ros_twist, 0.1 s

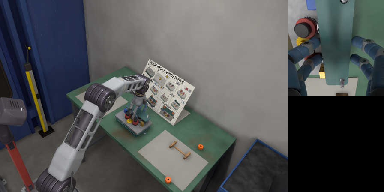R 948 137 95, 0 2 -100, 100 0 0, 54, tips 19 -35 146, 18 35 146, -18 35 146, -18 -35 146. Base. Camera 132 -569 1156, 59 48 -65, 69 -72 9

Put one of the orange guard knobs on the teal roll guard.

twist: {linear: {x: 0.005, y: -0.022, z: 0.090}, angular: {x: 0.00, y: 0.00, z: 0.00}}
gripper: {position: 0.051}
thumb: {thumb_x: 0.000, thumb_y: 0.020, thumb_z: 0.000}
index: {index_x: 0.000, index_y: -0.034, index_z: -0.001}
middle: {middle_x: 0.000, middle_y: -0.033, middle_z: 0.000}
ring: {ring_x: 0.000, ring_y: 0.033, ring_z: 0.000}
cmd_vel: {linear: {x: 0.000, y: 0.000}, angular: {z: 0.00}}
